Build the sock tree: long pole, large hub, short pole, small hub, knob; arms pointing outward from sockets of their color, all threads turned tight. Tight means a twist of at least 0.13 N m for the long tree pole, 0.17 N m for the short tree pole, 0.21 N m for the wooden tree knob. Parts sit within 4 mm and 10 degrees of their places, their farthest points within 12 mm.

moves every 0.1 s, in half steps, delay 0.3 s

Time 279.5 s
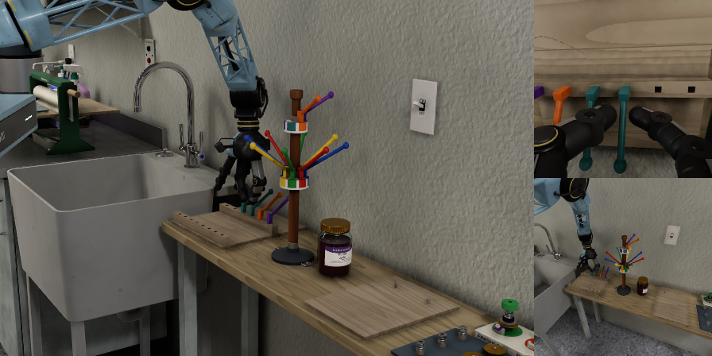C514 R488631717501599488448511585012t500481676i530625657m500516678r470622659e453489642

hold
R501502498t500501500m500498500r500503498
R501502498499500497500t500505500m500495500
R498502499
Rm500499500
R501500498t500501500m500499500
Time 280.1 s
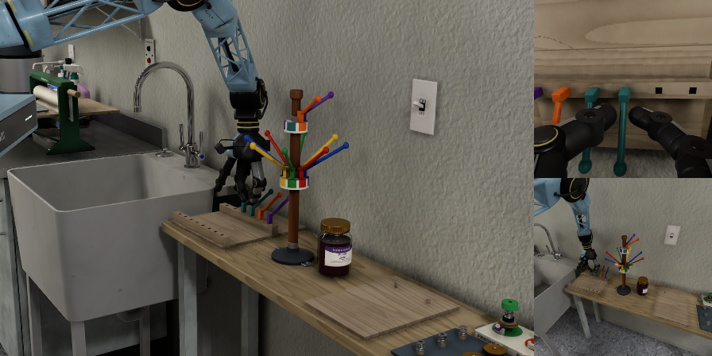C514 R488631717502599488448511585012t500481676i530625657m500516678r470623659e453490642

R503498499t500507497i500497503m500487495r500497503
R503484499t500514494i500493506m500475488r500493506
R503466499t500519490m500468482e499482485
R505450491i500492506m500471484r500492506
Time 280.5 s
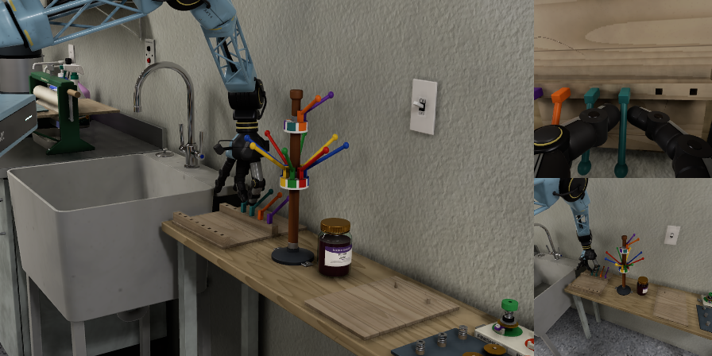C514 R487632717503599487448512585006t500485676i530625657m500514679r470624657e453489643

R512442485t500520491i500492506m500470484r500492506
R520428475t500519491i500492506r500492506
R527416463i500492505r500492505
R531406456i500492505r500492505
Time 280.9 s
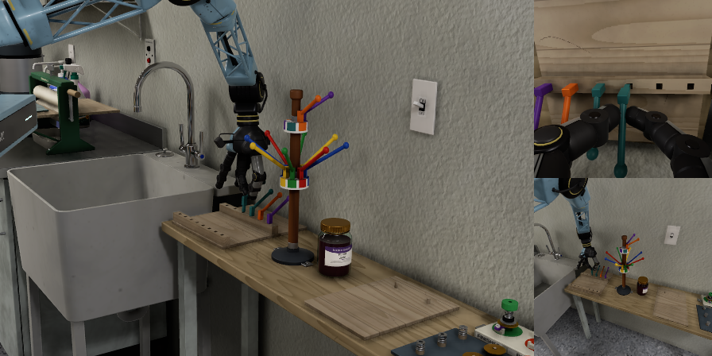C514 R488625716503599487448512585002t500486675i530618662m500511677r470618663e453486640

R535406453i500492505r500492505e493450444
R533408452i500492505r500492505
R534410449499498502500i500492505r500492505
R532410448501486498500
